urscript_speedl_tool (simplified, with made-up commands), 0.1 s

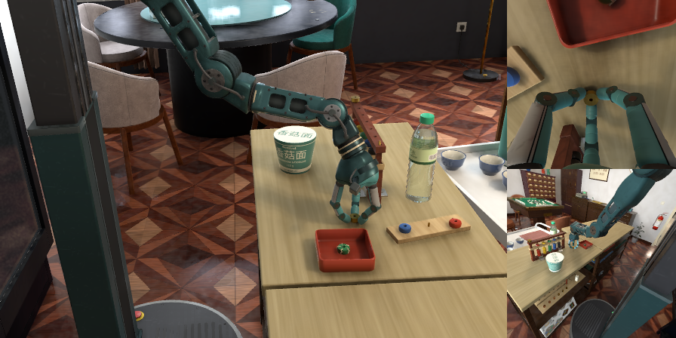R 206 676 1066, 0 100 0, -74 0 67, 19, tips 0 -19 152, 15 9 152, -15 9 152. Base. Camera 1492, -2 46 89, 100 4 0

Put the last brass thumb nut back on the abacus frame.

speedl(in_tool([0.001, 0.000, -0.050, 0.00, 0.00, 0.00]), a=5)
rq_move(247)
set_thumb([0.000, 0.000, 0.000])
set_index([0.000, 0.000, 0.000])
set_middle([0.017, 0.000, -0.005])
set_base([0.000, 0.000, 0.00])
